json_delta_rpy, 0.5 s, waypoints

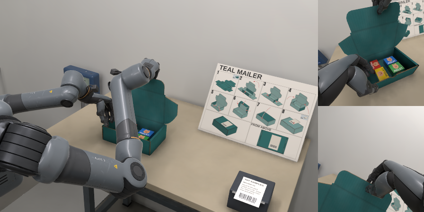R 731 -71 258, 51 32 -80, 82 11 57, 3, tips 17 35 124, 24 57 124, 6 53 125, -13 52 121. L 598 1 96, -2 -43 -90, -99 -14 9, 32, tips 17 -23 124, 26 -71 125, 6 -71 125, -15 -70 121. Base. Camera -269 -788 801, 74 48 -48, 57 -82 5

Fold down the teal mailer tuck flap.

{"right": {"position": {"x": 4.7, "y": 0.0, "z": -3.8}, "rotation": {"roll": 0.0, "pitch": 0.1, "yaw": 0.0}, "grip": 0.00, "thumb": {"thumb_x": 5.6, "thumb_y": 40.7, "thumb_z": -20.8}, "index": {"index_x": -2.2, "index_y": -25.5, "index_z": -11.5}, "middle": {"middle_x": 0.0, "middle_y": -9.5, "middle_z": -6.6}, "ring": {"ring_x": 0.5, "ring_y": -6.6, "ring_z": -2.4}}, "left": {"position": {"x": -1.2, "y": 1.0, "z": -13.0}, "rotation": {"roll": -0.6, "pitch": 1.6, "yaw": 0.1}, "thumb": {"thumb_x": -0.1, "thumb_y": 0.1, "thumb_z": 0.0}, "index": {"index_x": 0.1, "index_y": -0.2, "index_z": 0.0}, "middle": {"middle_x": 0.0, "middle_y": 0.2, "middle_z": 0.5}, "ring": {"ring_x": -1.1, "ring_y": -9.5, "ring_z": 2.7}}, "base": {"forward": 0.1, "left": 0.0, "turn_left": 0.0}}
